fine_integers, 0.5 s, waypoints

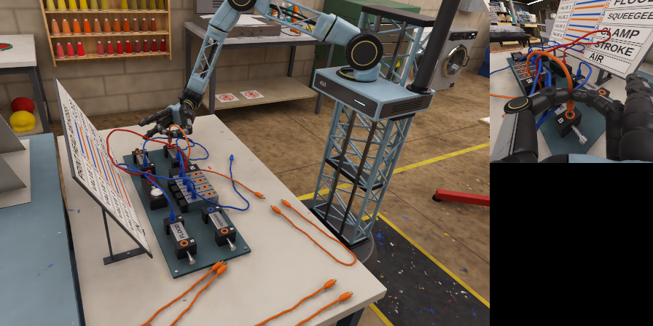R 789 -193 109, 66 73 -18, 75 -66 1, 0, tips 0 -13 158, 30 104 173, 0 8 160, -30 94 176. Base. Camera 1157 931 746, -46 -71 -54, -87 49 8
78882,-19340,10902,-18914,-8576,-15904,0,0,-1291,15790,3034,10388,17273,0,829,15993,-3034,9425,17617,0,0,0

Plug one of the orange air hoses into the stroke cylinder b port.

79009,-19243,9543,-18918,-8565,-15910,0,0,-732,15453,3034,10384,17276,0,-99,15463,-3034,9465,17600,-5,0,1
